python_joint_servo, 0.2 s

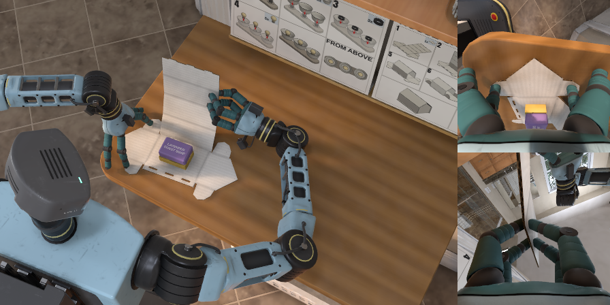R joints 43 42 -52 75 -17 64 8, 536 -89 145, 8 98 20, -93 1 36, 0, tips 18 -15 127, 19 -2 124, -19 5 127, -19 -8 128. L joints 75 46 -87 112 -96 75 63, 423 98 10, -1 -23 -97, 100 -3 0, 112, tips 19 89 118, 19 -89 117, -19 -66 131, -19 67 130. Torso joints 655. Camera -254 -534 1582, 41 22 -88, 38 -92 -5
right.servo_j([0.743, 0.732, -0.905, 1.315, -0.293, 1.112, 0.148])
right.gripper.move(0.000)
right.move_thumb(0.018, -0.015, 0.127)
right.move_index(0.019, -0.002, 0.124)
right.move_middle(-0.019, 0.005, 0.127)
right.move_ring(-0.019, -0.008, 0.128)
left.servo_j([1.310, 0.806, -1.513, 1.952, -1.681, 1.308, 1.101])
left.gripper.move(0.112)
left.move_thumb(0.019, 0.089, 0.118)
left.move_index(0.019, -0.089, 0.117)
left.move_middle(-0.019, -0.066, 0.131)
left.move_ring(-0.019, 0.067, 0.130)
torso.move(0.655)

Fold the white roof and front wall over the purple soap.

right.servo_j([0.747, 0.727, -0.903, 1.301, -0.295, 1.132, 0.137])
right.move_thumb(0.019, -0.001, 0.121)
right.move_index(0.019, -0.019, 0.112)
right.move_middle(-0.019, -0.022, 0.106)
right.move_ring(-0.019, 0.022, 0.107)
left.servo_j([1.306, 0.797, -1.520, 1.939, -1.683, 1.313, 1.100])
left.move_thumb(0.019, 0.090, 0.117)
left.move_index(0.019, -0.089, 0.118)
left.move_middle(-0.019, -0.060, 0.133)
left.move_ring(-0.019, 0.059, 0.133)
